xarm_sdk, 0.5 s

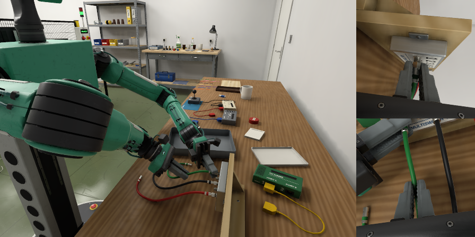R 559 6 51, 78 11 -61, 3 -99 -14, 6. L 654 10 81, 57 -81 -15, 0 -18 98, 10. Base. Camera 694 -524 511, -26 87 -41, 96 29 0
right.set_servo_cartesian([558.5, 6.0, 51.0, -167.0, -51.3, -8.5])
right.set_gripper_position(48)
left.set_servo_cartesian([654.0, 10.3, 80.6, 98.5, -6.1, 34.2])
left.set_gripper_position(81)
base.move(0.0, 0.0, 0.0)

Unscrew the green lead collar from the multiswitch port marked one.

right.set_servo_cartesian([558.7, 6.1, 50.8, -166.9, -51.3, -8.6])
right.set_gripper_position(27)
left.set_servo_cartesian([655.5, 10.2, 80.7, 101.9, -8.4, 34.1])
left.set_gripper_position(158)
base.move(0.0, 0.1, 0.0)
